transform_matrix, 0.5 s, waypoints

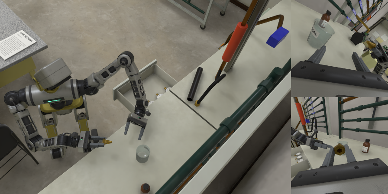R 440 236 360, 24 97 0, 95 -23 21, 32. L 406 415 289, 86 -48 -20, -35 -82 45, 84. Camera 1014 231 1617, -53 20 -82, 25 97 8
right matrix: -0.204 0.949 0.239 0.440 0.046 -0.234 0.971 0.236 0.978 0.209 0.004 0.360; gripper: 0.032
left matrix: 0.382 -0.350 0.855 0.406 0.313 -0.822 -0.476 0.415 0.870 0.450 -0.204 0.289; gripper: 0.084

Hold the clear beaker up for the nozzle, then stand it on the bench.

right matrix: -0.205 0.950 0.237 0.440 0.042 -0.233 0.971 0.236 0.978 0.209 0.008 0.360; gripper: 0.027
left matrix: 0.200 -0.186 0.962 0.431 -0.033 -0.983 -0.183 0.467 0.979 0.005 -0.203 0.258; gripper: 0.095
